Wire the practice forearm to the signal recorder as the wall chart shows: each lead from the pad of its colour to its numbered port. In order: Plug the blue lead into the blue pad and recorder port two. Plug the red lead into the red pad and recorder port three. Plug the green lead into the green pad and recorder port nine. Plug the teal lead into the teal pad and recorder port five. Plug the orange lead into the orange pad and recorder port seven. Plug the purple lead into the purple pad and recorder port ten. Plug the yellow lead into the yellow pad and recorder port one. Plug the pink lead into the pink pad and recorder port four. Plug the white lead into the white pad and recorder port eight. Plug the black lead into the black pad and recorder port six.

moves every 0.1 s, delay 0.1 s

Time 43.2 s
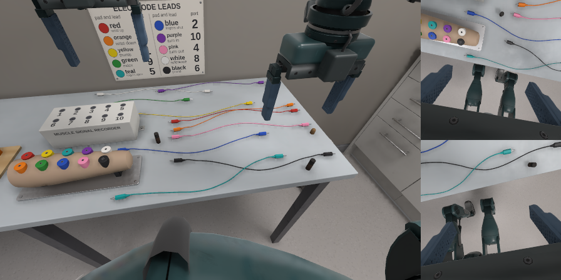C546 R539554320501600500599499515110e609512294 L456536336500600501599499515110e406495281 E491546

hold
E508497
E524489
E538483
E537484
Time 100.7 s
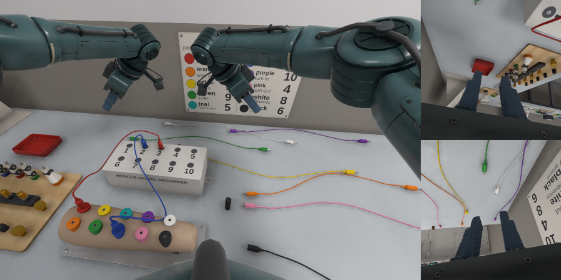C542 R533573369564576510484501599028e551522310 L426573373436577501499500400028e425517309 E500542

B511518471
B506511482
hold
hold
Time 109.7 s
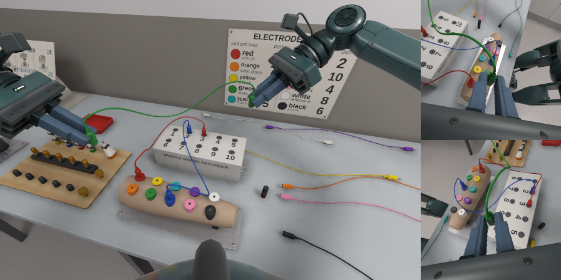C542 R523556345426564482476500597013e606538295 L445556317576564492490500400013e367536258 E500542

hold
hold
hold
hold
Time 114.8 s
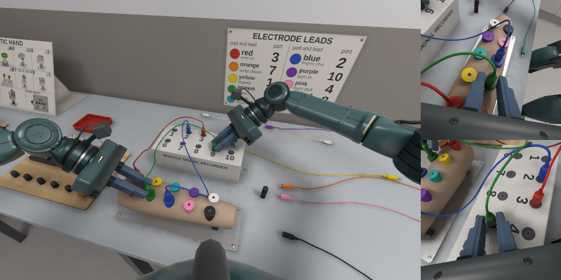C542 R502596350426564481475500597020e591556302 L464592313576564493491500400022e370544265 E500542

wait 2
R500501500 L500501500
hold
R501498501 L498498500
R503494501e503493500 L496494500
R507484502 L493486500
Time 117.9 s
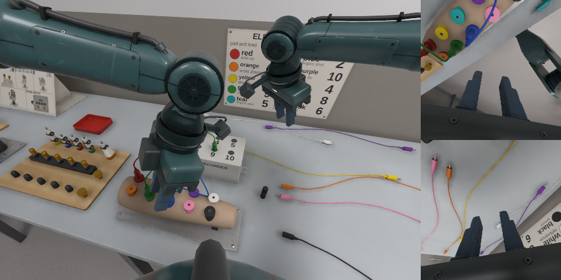C542 R552575354536592517459500591028e592517300 L478575296463592484540500408028e425508305 E500542

R521498502508498484500 L508498492492494516500e537498504
R521498501507498484500 L508498492492494515500e535494500
R519498501507497485500 L508498493492494514500e531499500
R515499501506498489500 L506499494494495510500
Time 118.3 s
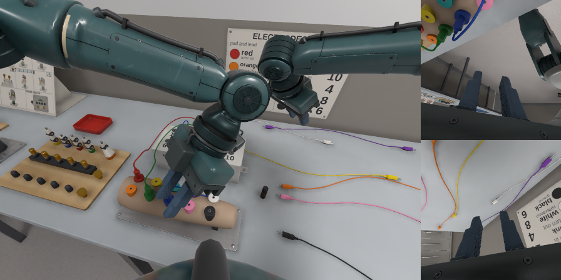C542 R561574354557577528456500590028e592515299 L481574292445577469549500413028e441507307 E500542

R510499501504499493500 L503500496496497507500
L501500498
R501500500500500499500
L500500500500500500500
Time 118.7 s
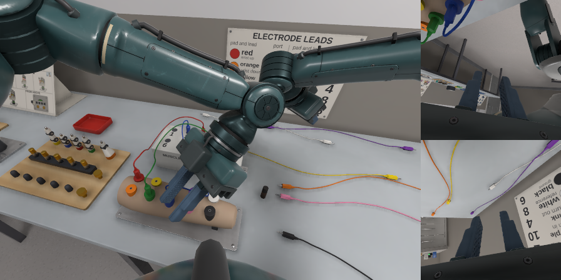C542 R566573355565568534454500589028e592514298 L483573290438568461554500416028e447509307 E500542

hold
B500500499
B500501494
B499504484
B497506472
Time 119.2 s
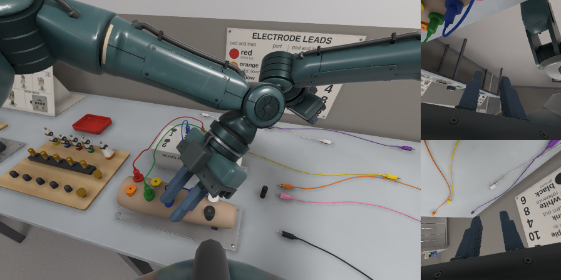C542 R566573355565568533454500589028e592514299 L483573290438568461554500416028e447509307 E500542

B496509461
B496511452
B496513444
B495514436
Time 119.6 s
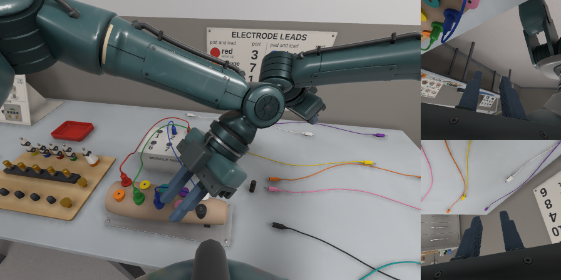C542 R566573355565568533454500589028e592514299 L483573290438568461554500416028e447509307 E500542

B494516429
B494517426
L500500500 B494517425
B494517423
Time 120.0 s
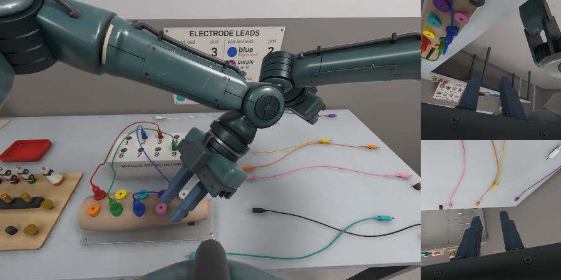C542 R566573355565568533454500589028e592514299 L483573290438568461554500416028e447509307 E500542

B494517423
B494517428
B494516432
B495514437
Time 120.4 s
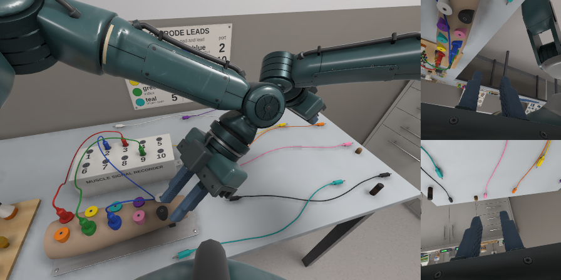C542 R566573355565568533454500589028e592514299 L483573290438568461554500416028e447509307 E500542

B495512445
B496510454
B497508464
B498506475
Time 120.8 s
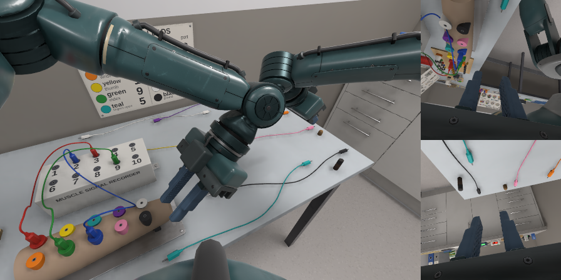C542 R566573355565568533454500589028e592514299 L483573290438568461554500416028e447509307 E500542

B499503486
hold
hold
hold
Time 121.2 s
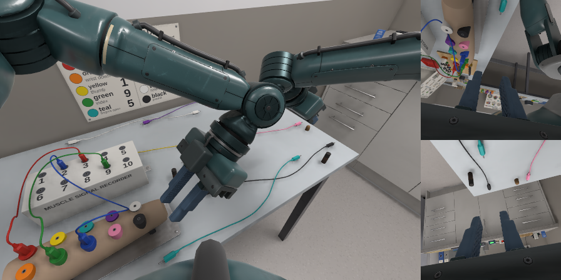C542 R566573355565568533454500589028e592514299 L483573290438568461554500416028e447509307 E500542

hold
R500508500 L500506500
R499518501 L501514500
R498531501 L501525501500499500500
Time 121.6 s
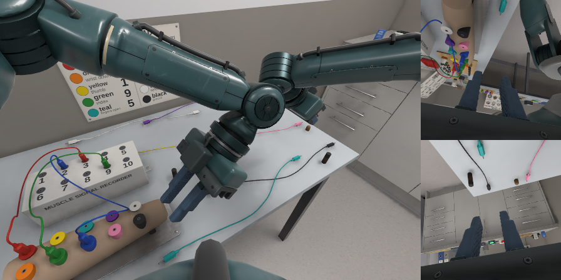C542 R566574355565568533454500589028e592515299 L483574290438568461554500416028e448510308 E500542

R497542501500499500500 L501534501
R497549502 L502540501500499500500e510521506
R497551502 L502542501
R497547500e490524509 L502539501500499499500
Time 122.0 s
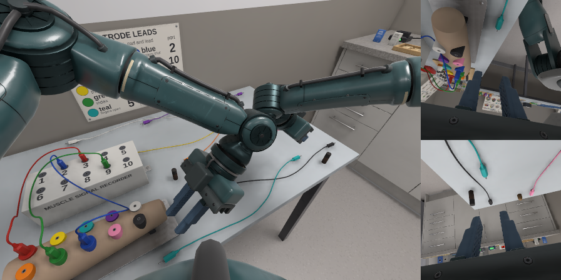C542 R565591356565568534454500589028e590524303 L484588291438568460555500416028e451518310 E500542

R498539500e490519507 L501533501
R499526500 L500524500
R500515500 L500515500
R500507500 L500507500
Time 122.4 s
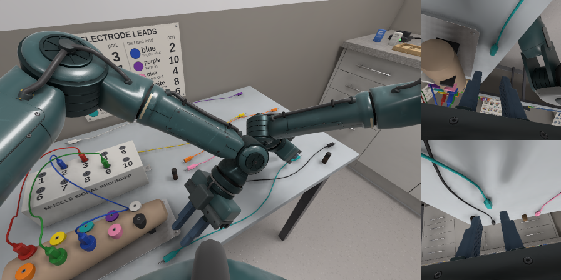C542 R564608356565568534454500589028e586532306 L484602291439568459556500417028e454527312 E500542

hold
hold
hold
R504501501 L500506500
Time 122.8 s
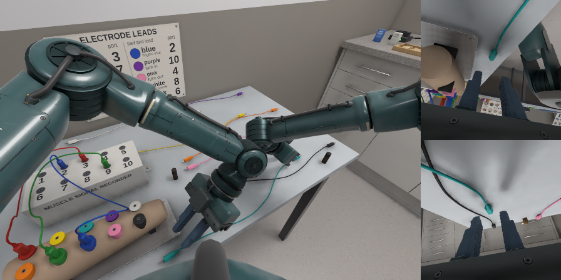C542 R564610356565568534453500588028e585534306 L484604291439568459556500417028e454528312 E500542

R508504503500500500494 L499512499500501500494
R511506504 L495516496
R512506504 L490519493
R512506504 L488519492
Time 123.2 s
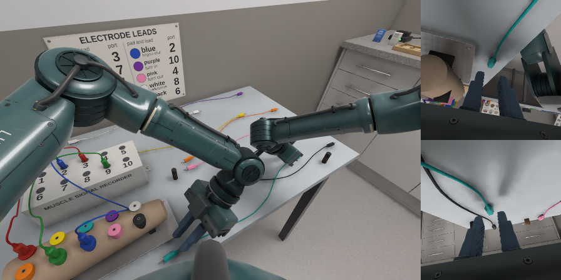C542 R568612357565568534453500589022e587534306 L483610290439568460555500416022e454531312 E500542

R511507504 L489516493
R510509504 L490513494e497505501
R508510504e503510499 L492511495e501501500
R505508502e504512499 L495508497e501503500
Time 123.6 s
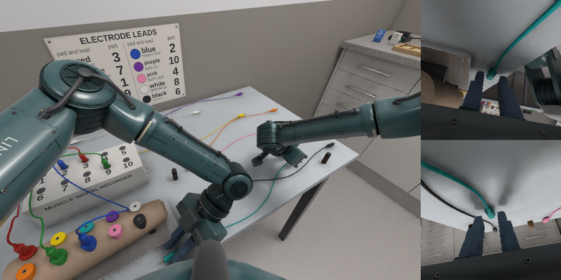C542 R572616359565568534453500589022e589537305 L478617287439568460555500416022e452535313 E500542

R502505501e504509499 L499505499
R500502501500500500500e500505500
Re500503500
hold
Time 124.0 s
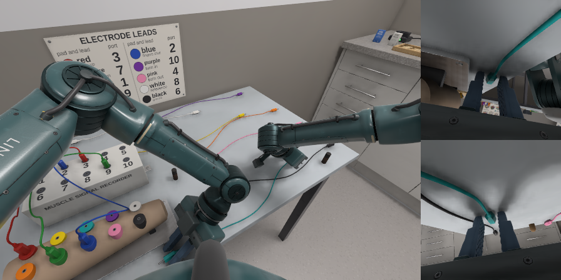C542 R573617360565568534454500589022e590540305 L477618287439568460555500416022e452535313 E500542

R500500500500500500478 L500503500501500500478
hold
hold
hold
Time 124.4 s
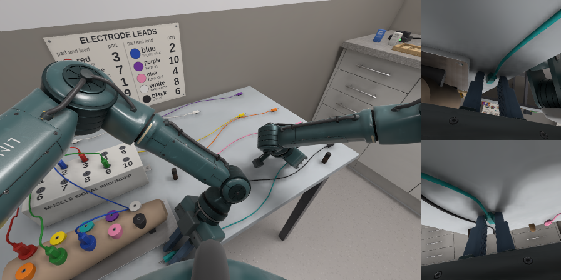C542 R573617360565568534454500589013e590540305 L477618287438568460555500416021e452535313 E500542

hold
L499503501
hold
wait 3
R499495500 L499498502
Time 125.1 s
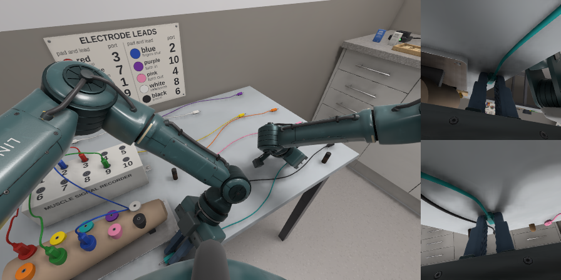C542 R573617360565568534454500589013e590540305 L478618286439568460555500417013e452535313 E500542

R498489499 L499492502
R496479498 L499481502500501499500
R494472497499501502500 L499472504501501498500
R487467494497501505500 L493466506503501496500
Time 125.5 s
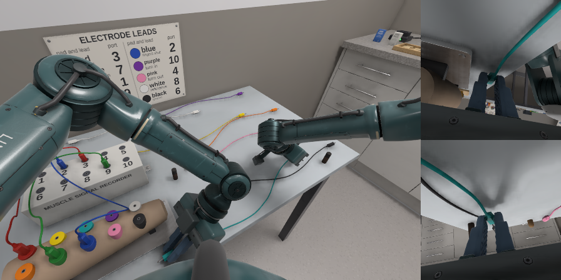C542 R572612359565568534453500589013e591537304 L477614287439569461554500416013e451532313 E500542

R480464491496501508500 L485464509504502493500e470464494
R473462488495501510500 L478462512506503490500
R469461486493501513500 L473461513507503488500
R467462486492501514500e499481497 L471462514507504487500
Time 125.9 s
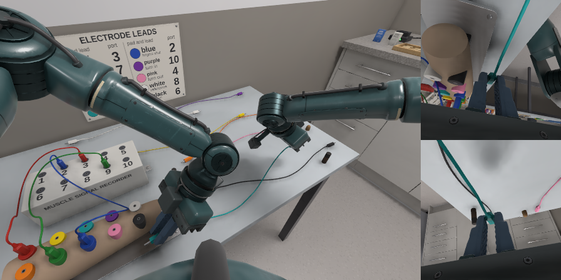C542 R564597355557577529455500589013e594529302 L471598291446578468552500414013e437517310 E500542

R467462486493502514500e498481497 L471462514507504487500
R467462486493502514500 L471462514507504487500
R467463485493501514500 L471463515507504487500
R466469485493501515500 L471469515507504487500
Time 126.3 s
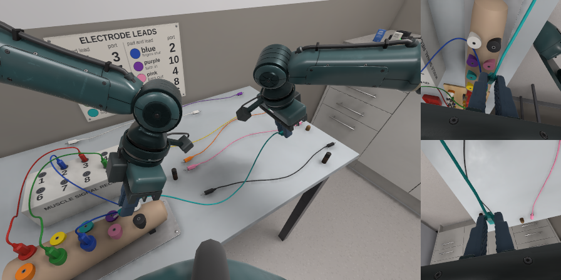C542 R549580349539590519457500590013e593522301 L458581297462590480547500411013e410505298 E500542

R466475485492502515500 L470475515507504486500
R464481485492502515500 L468482515507504485500e450515456
R463488484493501516500 L467488516507505485500e455522456
R463491483493501517500 L468491517507505484500e461529457
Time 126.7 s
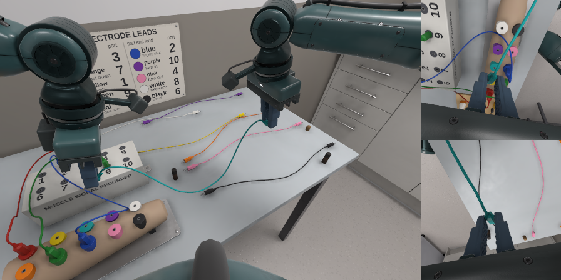C542 R534568342518598508459500591013e591519301 L445569304483598492541500409013e386508280 E500542

R463492483492502516500 L469492517507504484500e467531458
R462492484492502516500 L467492517507504483500e474532460
R462492484493501517500 L467493517506505483500
R462492483493502517500 L467493517505505483500
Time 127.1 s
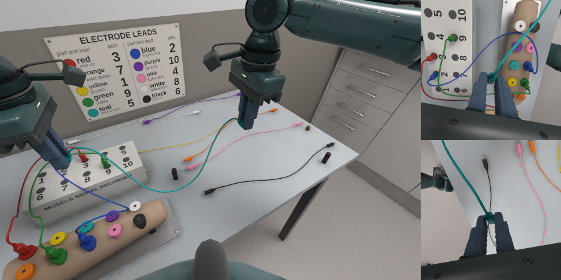C542 R517565334494600497461501592013e588521303 L431565312508600503534500406013e370522261 E500542

R462492483493502517500e497508503 L468492516506504484500
R463492483493501517500e497508503 L467492516506504484500
R463491484493501517500 L467492517505505483500
R463492484493502517500 L468493517505505483500
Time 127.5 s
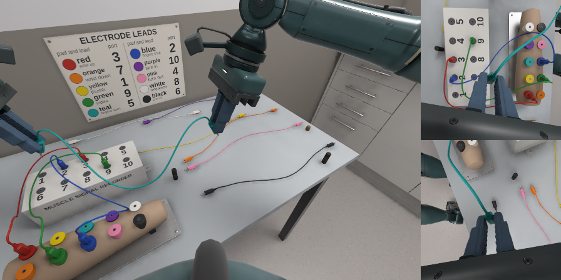C542 R500561327468594487463500593013e586525305 L416562319534594510527500404013e366532249 E500542

R463492484494502517500 L468493516505504483500
R465492484494501516500 L469492516504504484500
R468493486495501515500e495511503 L472493515503504485500
R476495490496501511500e496507502 L480495511502503489500
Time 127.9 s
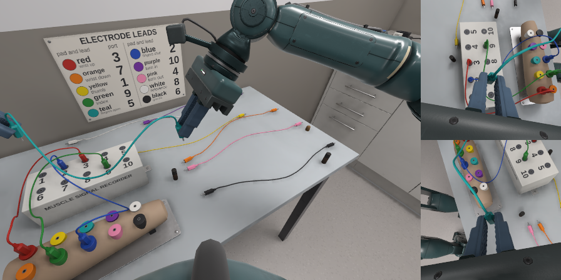C542 R483558319446581479465500593013e584532307 L401558326558581513521500402013e365535248 E500542

R485496493497501507500e496508502 L487497507502502493500
R493498496e498505501 L494498503501501497500
R498500499500500501500
L500500500
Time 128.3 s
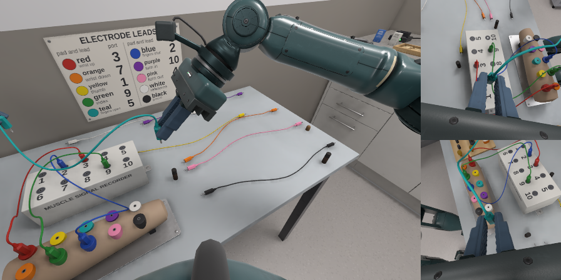C542 R476556316436574477466500594013e582534308 L395557330567573512517501401013e366533251 E500542

hold
hold
hold
R494503496 L506504504
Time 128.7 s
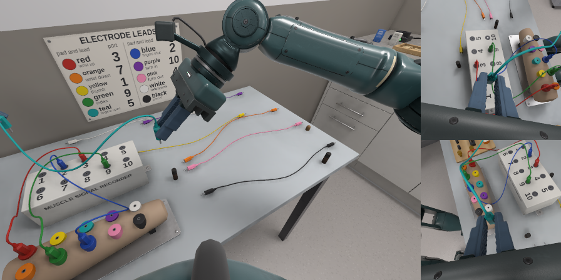C542 R476556316436573477466500594013e582534308 L395557330567573512517501401013e366533251 E500542

R486507492 L513508508
R475512486 L523514514
R466516480500500501500 L531519518e503495513
R460519476 L536523522500499500500e505492517
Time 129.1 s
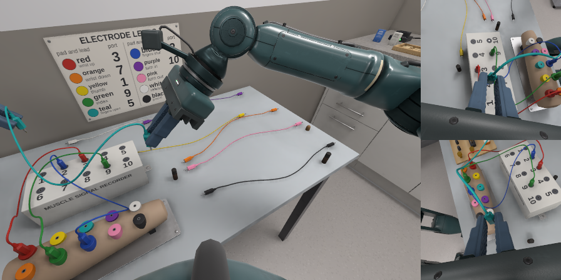C542 R470559313436574477466500594013e577535309 L401560333567573512517500401013e366533253 E500542

R456520474 L540524524
R456520474e462500504 L540524524
R457520475e461500502 L539525523e510496527
R461521478e464505501 L536525521
